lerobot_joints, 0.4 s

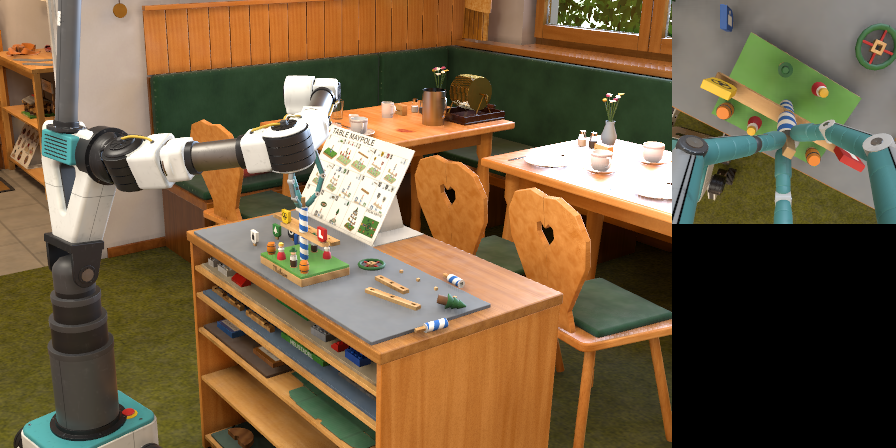R joints 120 65 -100 102 -80 98 -41, 504 -307 955, 1 -1 -100, -21 -98 0, 8, tips 0 -4 198, 12 6 200, -12 6 200. Torso joints 242. Base. Camera -987 -1862 1628, 68 66 -32, 69 -72 0
{"j1.pos": 120.0, "j2.pos": 65.4, "j3.pos": -99.9, "j4.pos": 102.4, "j5.pos": -79.8, "j6.pos": 97.9, "j7.pos": -40.9, "grip.pos": 4, "thumb_x.pos": 0.0, "thumb_y.pos": -3.9, "thumb_z.pos": 197.9, "index_x.pos": 12.2, "index_y.pos": 6.2, "index_z.pos": 199.9, "middle_x.pos": -11.6, "middle_y.pos": 5.7, "middle_z.pos": 199.7, "t1.pos": 242.1, "forward.pos": 0.0, "left.pos": 0.0, "turn_left.pos": 0.0}

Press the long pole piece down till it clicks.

{"j1.pos": 118.8, "j2.pos": 65.5, "j3.pos": -100.2, "j4.pos": 102.6, "j5.pos": -80.6, "j6.pos": 96.6, "j7.pos": -40.9, "grip.pos": 5, "thumb_x.pos": 0.0, "thumb_y.pos": 8.2, "thumb_z.pos": 192.8, "index_x.pos": -9.9, "index_y.pos": -5.7, "index_z.pos": 190.2, "middle_x.pos": 10.2, "middle_y.pos": -6.1, "middle_z.pos": 189.9, "t1.pos": 241.5, "forward.pos": -0.2, "left.pos": 0.1, "turn_left.pos": 0.0}
